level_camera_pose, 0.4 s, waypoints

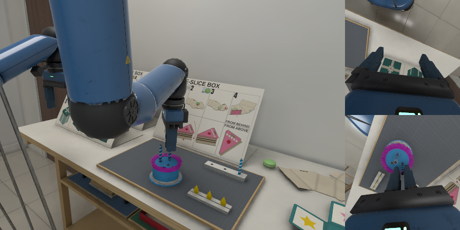R 7 298 629, 0 100 0, -16 0 99, 14. L -376 226 754, 0 100 0, -92 0 40, 94. Base. Camera 413, 1 30 95, 100 -4 0
R502574407500600500484500599014 L406556439500600500408500540094 B500500500

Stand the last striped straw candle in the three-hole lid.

R502574407500600501484499599019 B501500500
